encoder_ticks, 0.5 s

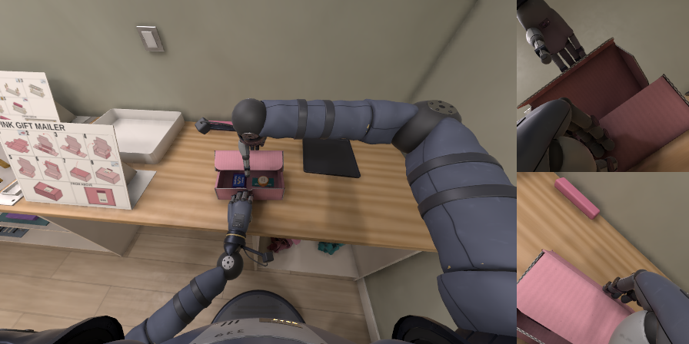R joints 95 16 -90 103 61 -88 88, 516 31 989, -6 1 -100, 100 0 -6, 96, tips 15 -12 123, 21 105 125, 4 106 125, -13 107 121, -28 104 102. L joints -7 17 -46 112 -86 -41 89, 466 30 835, 84 -12 -53, -52 8 -85, 7, tips 15 -36 125, 21 -57 126, 4 -57 125, -13 -58 121, -28 -60 110. Torso joints 662. Base. Head 0 49. Camera 128 0 1371, 66 0 -75, 0 -100 0
3127,2226,1019,3225,2747,1043,3054,96,15,-12,123,21,105,125,4,106,125,-13,107,121,-28,104,102,1967,2245,1521,3325,1070,1586,3059,7,15,-36,125,21,-57,126,4,-57,125,-13,-58,121,-28,-60,110,662,0,0,2048,2047,2601

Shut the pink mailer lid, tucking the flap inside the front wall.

3115,2227,1005,3249,2717,1044,3081,82,15,8,124,21,105,124,4,105,125,-13,96,121,-27,93,108,1967,2245,1521,3325,1071,1587,3058,7,15,-36,125,21,-57,126,3,-58,126,-13,-59,121,-28,-60,110,662,0,0,2048,2047,2601
